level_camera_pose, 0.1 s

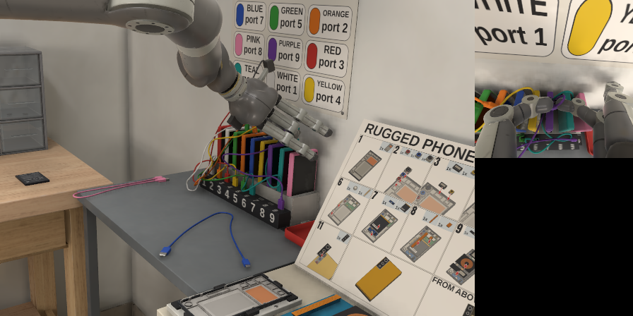R 124 291 1173, 67 61 42, 56 -5 -83, 4, tips 0 -14 156, 30 103 174, 0 14 159, -30 101 173. Base. Camera 473, 1 29 96, 100 -4 0
R531573543567561542556495417004t500500500i500500500m500500500r500500500 B500500500

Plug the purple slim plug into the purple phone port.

R532575544567562541556495417000t500504498i500505497m500490496r500494502
